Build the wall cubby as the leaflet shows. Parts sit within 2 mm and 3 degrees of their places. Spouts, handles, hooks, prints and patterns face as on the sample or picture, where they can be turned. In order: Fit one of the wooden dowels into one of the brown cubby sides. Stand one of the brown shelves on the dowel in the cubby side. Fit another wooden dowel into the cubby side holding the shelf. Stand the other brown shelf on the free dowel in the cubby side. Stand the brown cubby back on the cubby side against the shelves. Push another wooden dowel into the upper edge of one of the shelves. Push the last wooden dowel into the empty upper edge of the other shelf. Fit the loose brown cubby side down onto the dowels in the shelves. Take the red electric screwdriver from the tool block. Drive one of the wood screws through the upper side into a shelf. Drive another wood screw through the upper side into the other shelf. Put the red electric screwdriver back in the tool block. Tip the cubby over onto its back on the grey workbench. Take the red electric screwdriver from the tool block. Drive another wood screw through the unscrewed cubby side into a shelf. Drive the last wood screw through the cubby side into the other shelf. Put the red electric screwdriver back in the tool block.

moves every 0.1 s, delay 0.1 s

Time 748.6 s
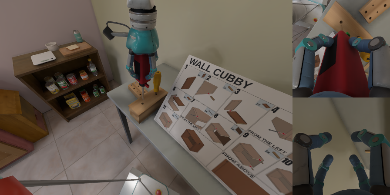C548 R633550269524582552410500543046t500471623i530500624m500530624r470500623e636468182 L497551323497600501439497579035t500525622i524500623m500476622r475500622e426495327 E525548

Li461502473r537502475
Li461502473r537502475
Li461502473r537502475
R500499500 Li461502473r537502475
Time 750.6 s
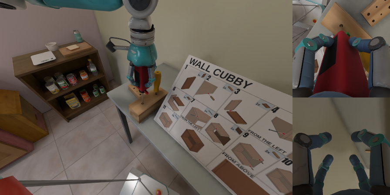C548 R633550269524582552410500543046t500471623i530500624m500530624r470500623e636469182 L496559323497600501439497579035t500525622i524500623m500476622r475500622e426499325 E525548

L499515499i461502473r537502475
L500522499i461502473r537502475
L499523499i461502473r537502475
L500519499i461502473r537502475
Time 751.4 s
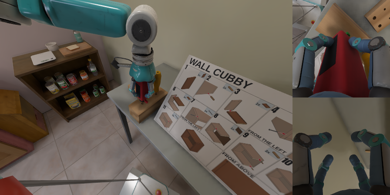C548 R633550269524582552410500543046t500471623i530500624m500530624r470500623e636469182 L496573323497600501439497579035t500525622i524500623m500476622r476500622e427505323 E525548

Li461502473r537502475
Li461502473r537502475
L500501498t500480490i470502483m500528484r528502484
L500500499t500494498i490501497m500509497r509501497
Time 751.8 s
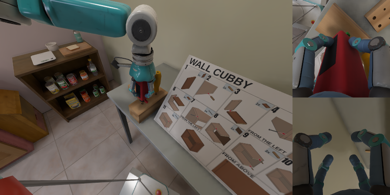C548 R633550269524582552410500543046t500471623i530500624m500530624r470500623e636469182 L496573323497600501439497579035t500525622i524500623m500476622r476500622e427505322 E525548

L499499499t500501500i501500500m500499500r499500500
Lt500502500i502500500m500498500r498500500
Lt500503500i503500500m500497500r497500500
Lt500504500i504500500m500496500r496500500
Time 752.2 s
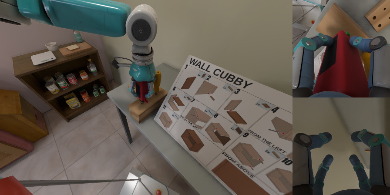C548 R633550269524582552410500543046t500471623i530500624m500530624r470500623e636469182 L496573323497600501439497579041t500527623i527500624m500473623r473500623e427505322 E525548

Lt500513500i514500499m500487500r488500500
Lt500510500i512500499m500489500
Li509500500r492500500
Lt500502500i503500500m500496500
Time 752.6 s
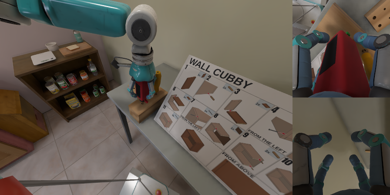C548 R633550269524582552410500543046t500471623i530500624m500530624r470500623e636469182 L496573323497600501439498579063t500538623i538500623m500463623r462500623e427505322 E525548

hold
hold
hold
hold
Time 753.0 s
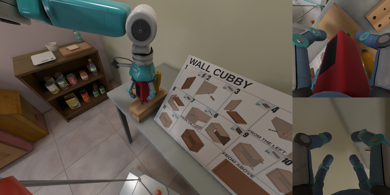C548 R633550269524582552410500543046t500471623i530500624m500530624r470500623e636469182 L496573323497600501439498579064t500539623i539500623m500461623r461500623e427505322 E525548

hold
hold
hold
hold
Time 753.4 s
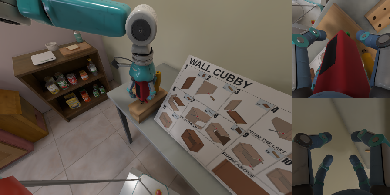C548 R633550269524582552410500543046t500471623i530500624m500530624r470500623e636469182 L496573323497600501439498579065t500539623i539500623m500461623r461500623e427505322 E525548

hold
hold
hold
hold
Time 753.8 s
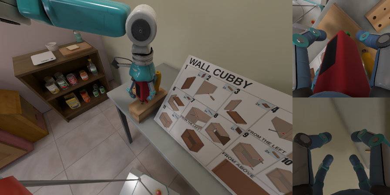C548 R633550269524582552410500543046t500471623i530500624m500530624r470500623e636469182 L496573323497600501439497579065t500539623i539500623m500461623r461500623e427505322 E525548

hold
hold
hold
hold
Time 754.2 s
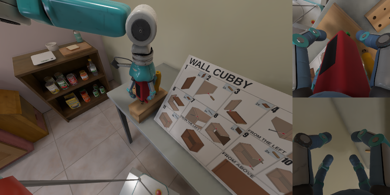C548 R633550269524582552410500543046t500471623i530500624m500530624r470500623e636469182 L496573323497600501439497579065t500539623i539500623m500461623r461500623e427505323 E525548

hold
hold
hold
hold
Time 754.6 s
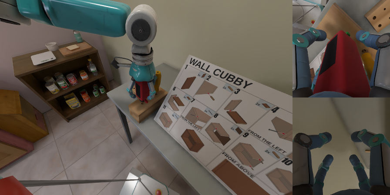C548 R633550269524582552410500543046t500471623i530500624m500530624r470500623e636469182 L496573323497600501439498579065t500539623i539500623m500461623r461500623e427505322 E525548

hold
hold
hold
hold
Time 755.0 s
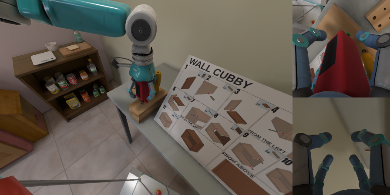C548 R633550269524582552410500543046t500471623i530500624m500530624r470500623e636469182 L496573323497600501439497579065t500539623i539500623m500461623r461500623e427505322 E525548

hold
hold
hold
hold
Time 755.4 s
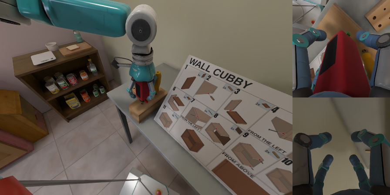C548 R633550269524582552410500543046t500471623i530500624m500530624r470500623e636469182 L496573323497600501439497579065t500539623i539500623m500461623r461500623e427505322 E525548

hold
hold
hold
hold
